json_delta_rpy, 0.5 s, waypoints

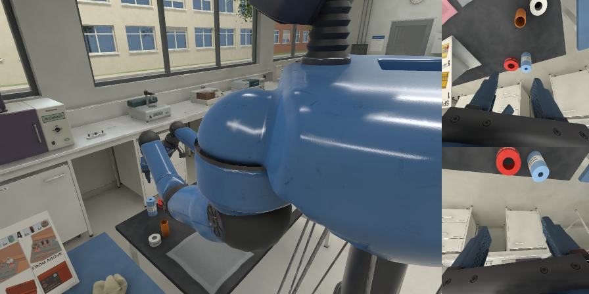R 791 -369 277, 53 3 -85, -7 100 -1, 84. L 663 -193 306, 26 -30 -92, 76 65 0, 54. Base. Camera -25 482 832, 44 -81 -39, -88 -47 -3

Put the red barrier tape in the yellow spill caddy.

{"right": {"position": {"x": 0.5, "y": -0.2, "z": -127.9}}, "left": {"position": {"x": 1.3, "y": -0.4, "z": -127.2}}}
